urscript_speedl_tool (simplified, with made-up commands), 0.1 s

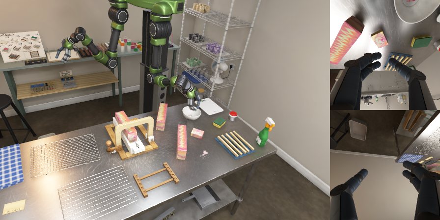R -709 691 1532, -43 77 -48, 75 0 -66, 79, tips 0 -48 146, 12 48 147, -12 48 147. L 290 869 1275, 33 92 -21, 77 -14 62, 16, tips 0 17 145, 12 -16 146, -12 -16 146. Base. Camera 1078, 5 58 81, 100 -8 0

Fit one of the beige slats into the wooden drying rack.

right: speedl(in_tool([-0.001, 0.007, -0.002, 0.00, 0.00, 0.00]), a=5)
right: rq_move(95)
right: set_thumb([0.000, 0.000, 0.000])
right: set_index([0.000, 0.000, 0.000])
right: set_middle([0.000, 0.000, 0.000])
left: speedl(in_tool([-0.242, 0.093, 0.105, -0.03, 0.29, 0.20]), a=5)
left: rq_move(221)
left: set_thumb([0.000, 0.000, 0.000])
left: set_index([0.000, 0.000, 0.000])
left: set_middle([0.000, 0.000, 0.000])
set_base([0.000, 0.000, 0.00])
